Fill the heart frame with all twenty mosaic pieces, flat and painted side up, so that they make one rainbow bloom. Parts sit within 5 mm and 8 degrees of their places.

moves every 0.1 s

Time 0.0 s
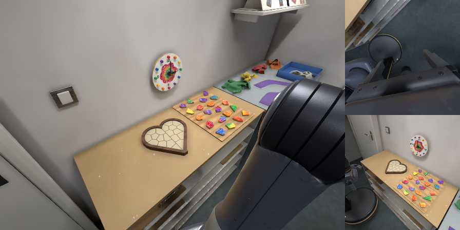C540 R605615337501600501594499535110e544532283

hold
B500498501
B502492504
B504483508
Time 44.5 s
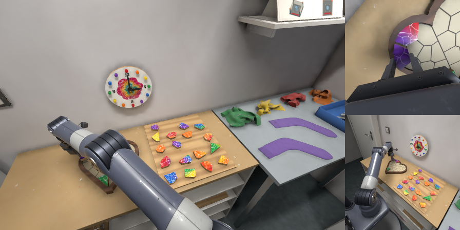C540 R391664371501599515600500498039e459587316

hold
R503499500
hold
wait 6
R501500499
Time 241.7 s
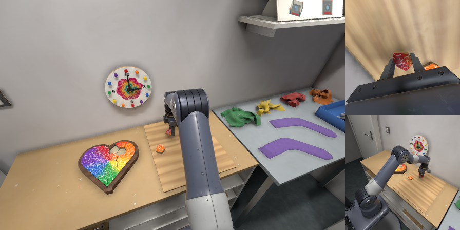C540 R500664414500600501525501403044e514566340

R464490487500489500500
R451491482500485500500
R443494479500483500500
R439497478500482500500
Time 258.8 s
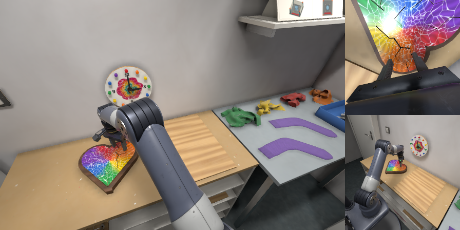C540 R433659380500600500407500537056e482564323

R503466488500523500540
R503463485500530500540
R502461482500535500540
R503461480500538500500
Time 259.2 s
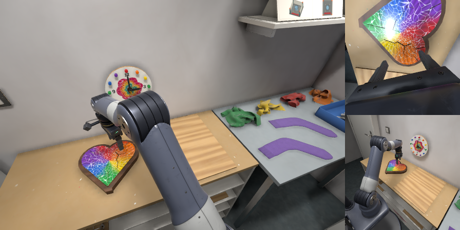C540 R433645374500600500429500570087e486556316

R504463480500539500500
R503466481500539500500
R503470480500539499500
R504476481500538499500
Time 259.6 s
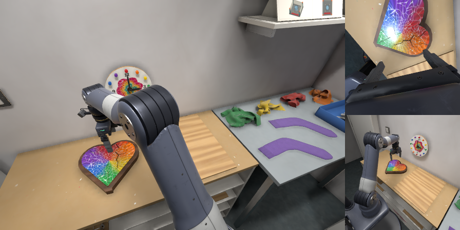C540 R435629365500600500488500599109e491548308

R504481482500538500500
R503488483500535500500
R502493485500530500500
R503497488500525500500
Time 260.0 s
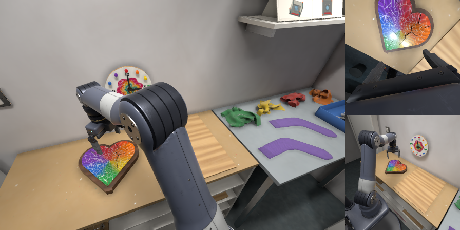C540 R436625358500600500532500595109e494543302

R503498491500520500500
R502499494500513500500
R501500496500507500500
R501500498500503500500
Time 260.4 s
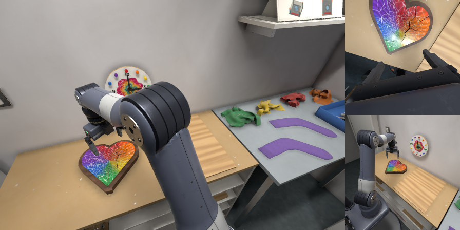C540 R436624355500600500553500585109e495542300

hold
hold
R501499500500500500500
hold
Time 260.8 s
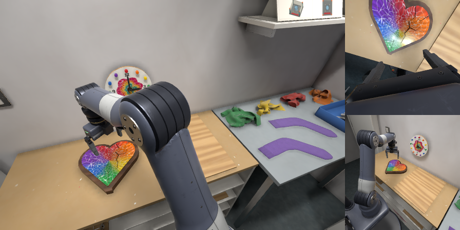C540 R436624356500600500553500585109e495542300

hold
hold
hold
hold
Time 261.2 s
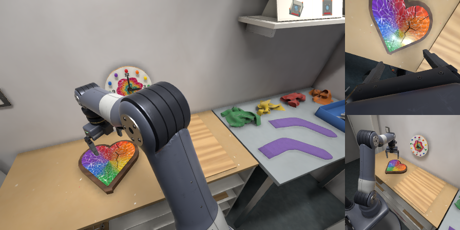C540 R436624356500600500553500585109e495542300

done
